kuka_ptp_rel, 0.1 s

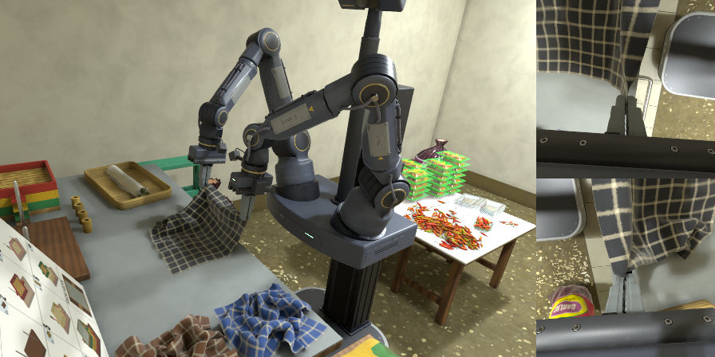R joints -1 11 0 122 -30 43 -69, 386 -234 890, 14 1 -99, 99 1 14, 2. L joints -19 33 23 111 -43 53 -21, 385 9 891, 14 0 -99, -99 -1 -14, 2. Torso joints 446. Base. Camera 904 759 1390, -57 -72 -39, -80 59 7

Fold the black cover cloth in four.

R: PTP_REL {A1 0.09, A2 -0.08, A3 -0.35, A4 1.53, A5 -0.84, A6 -1.41, A7 0.74}
R: GRIP(2.9)
L: PTP_REL {A1 -0.49, A2 0.16, A3 -0.34, A4 1.37, A5 -0.71, A6 -1.17, A7 1.44}
L: GRIP(1.2)
